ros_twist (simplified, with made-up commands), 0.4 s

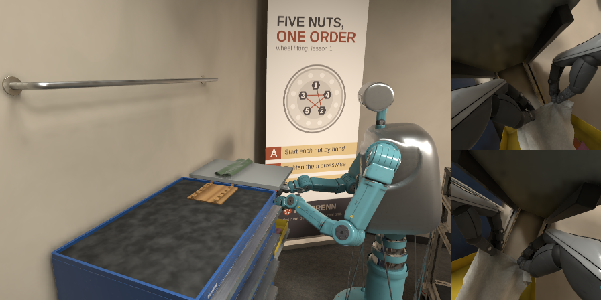R 592 -3 782, 46 42 -78, 86 1 51, 0, tips 13 47 122, 22 50 124, 4 55 125. L 591 70 782, 47 -42 -78, -86 0 -51, 0, tips 17 -42 124, 22 -55 126, 4 -53 126. Base. Camera 181 1424 1439, 40 -88 -24, -91 -42 -1

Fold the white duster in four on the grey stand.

right_twist: {linear: {x: 0.084, y: 0.002, z: -0.010}, angular: {x: 0.00, y: -0.07, z: 0.01}}
right_gripper: {position: 0.000}
right_thumb: {thumb_x: 0.002, thumb_y: 0.010, thumb_z: -0.005}
right_index: {index_x: -0.001, index_y: -0.009, index_z: -0.002}
right_middle: {middle_x: 0.000, middle_y: 0.000, middle_z: 0.000}
left_twist: {linear: {x: 0.084, y: -0.001, z: -0.009}, angular: {x: 0.00, y: -0.06, z: -0.01}}
left_gripper: {position: 0.000}
left_thumb: {thumb_x: 0.001, thumb_y: -0.007, thumb_z: -0.005}
left_index: {index_x: 0.001, index_y: 0.004, index_z: -0.002}
left_middle: {middle_x: -0.001, middle_y: 0.002, middle_z: -0.003}
cmd_vel: {linear: {x: 0.000, y: 0.000}, angular: {z: 0.000}}
